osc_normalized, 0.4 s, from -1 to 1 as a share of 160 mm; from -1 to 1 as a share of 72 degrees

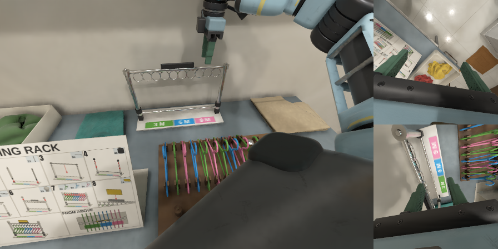R 563 -422 329, 4 6 -100, -87 50 -1, 47. L 314 443 461, 0 0 -100, 0 100 0, 110. Base. Head -37 47. Camera 188 -49 538, 54 -41 -73, -61 -80 0

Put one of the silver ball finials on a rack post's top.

[-0.393, -0.233, -0.483, 0.058, -0.033, 0.006, 0.15, 0.000, 0.000, 0.000, 0.000, 0.000, 0.000, -1.00, 0.000, 0.000, 0.000, 0.000, 0.000]
